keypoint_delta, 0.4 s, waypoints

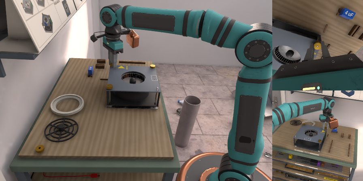R -83 438 865, 0 100 0, -56 0 83, 23. Camera 560, 4 56 83, 100 -7 0

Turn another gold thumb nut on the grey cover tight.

R500500501506501489494501509
